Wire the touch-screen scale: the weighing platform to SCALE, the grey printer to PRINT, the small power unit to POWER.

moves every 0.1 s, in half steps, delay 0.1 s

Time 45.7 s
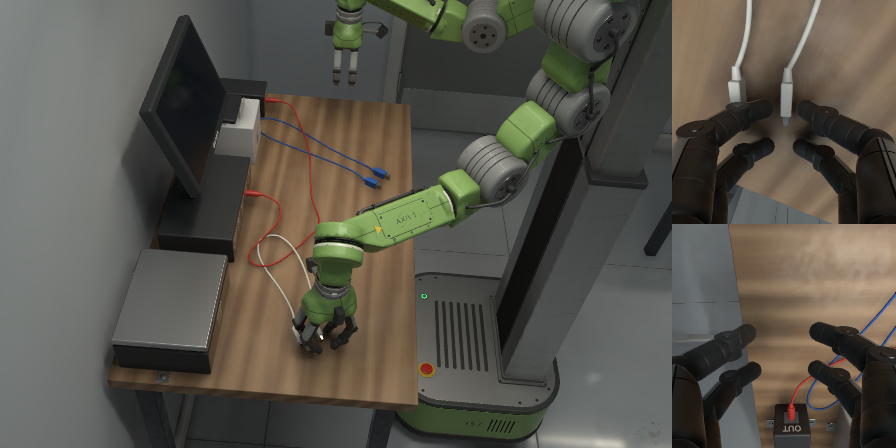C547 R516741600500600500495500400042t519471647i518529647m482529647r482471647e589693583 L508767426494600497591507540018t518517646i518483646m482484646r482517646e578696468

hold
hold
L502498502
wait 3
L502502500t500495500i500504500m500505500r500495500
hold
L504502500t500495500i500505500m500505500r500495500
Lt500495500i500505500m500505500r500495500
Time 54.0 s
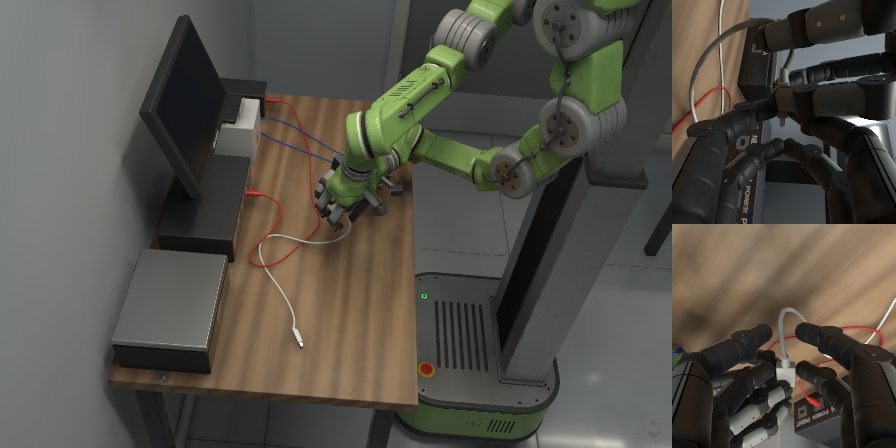C547 R514743483487597520425503434016t519484646i518516647m482517647r482484647e569673533 L507743494427505432497400496003t518508646i518489647m482495645r482505645e597706483

Rt500505500i500495500m500499500r500505500
Rt500505500i500495500r500501500
Rt500505500i500495500m500500499
Rt500505500i500495500r500500499
Rt500504500i500495500
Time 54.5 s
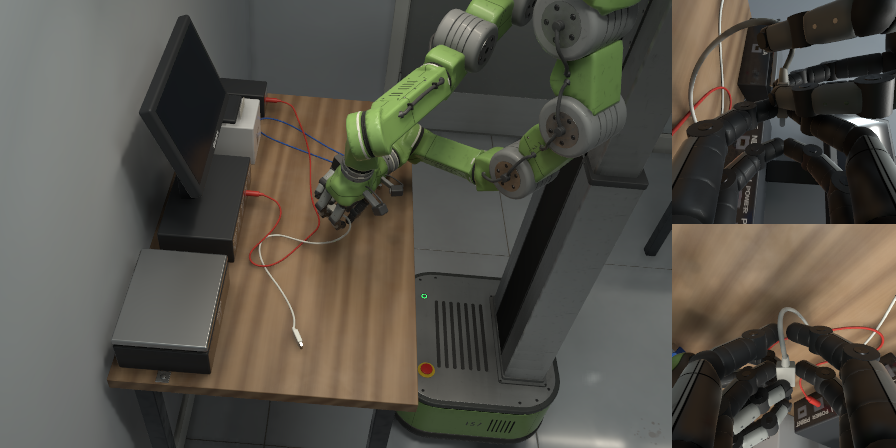C547 R514743483487597519425503434001t519492647i518509647m482517647r482485647e569673533 L507743494427505432497400496003t518508646i518489647m482495645r482505645e597706483

Rt500502499i500496498m500495498r500506498
Rt500510495i500485492m500482493r500518493
Rt500518489i500473484m500470486r500530485
Rt500524485i500466477m500463479r500537478
hold
Lt500490496i500517492m500513494r500488494
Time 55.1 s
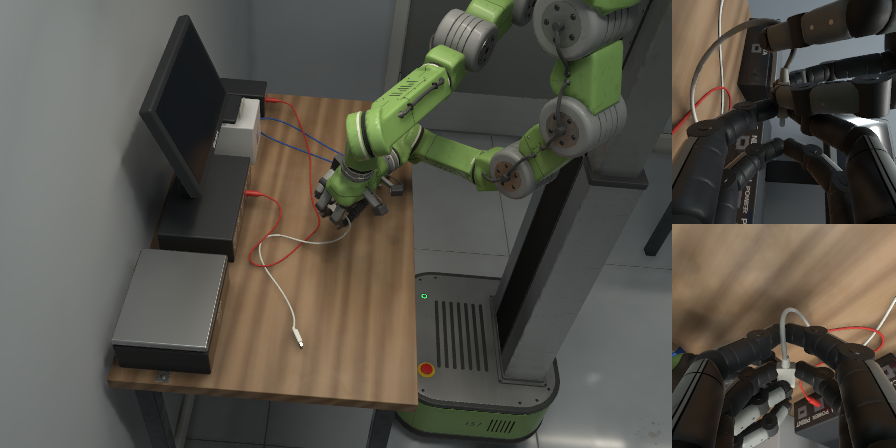C547 R514743483487597519425503434000t519496645i518505645m482515646r482488646e569673533 L507743494427505432497400496003t518508646i518489647m482495645r482505645e597706483

Lt500497499i500506498m500504498r500496498
Lt500501500i500499500m500499500r500501500
Lm500499500r500501500
Lt500501500i500498500m500498500r500501500
Lt500502500i500498500m500498500r500502500
Lt500506499i500494499m500494500r500506500
Lt500508499i500494499m500491500r500509500
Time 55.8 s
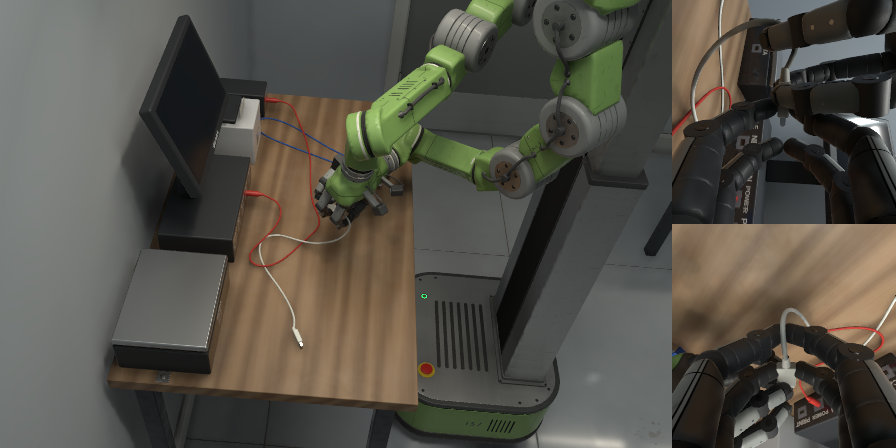C547 R514743483487597519425503434000t519496645i518505645m482515646r482488646e569673533 L507743494427505432497400496009t518511647i518487647m482492646r482508646e597706483

Lt500506500i500496500m500491501r500508501
Lr500506501
hold
hold
L504498504
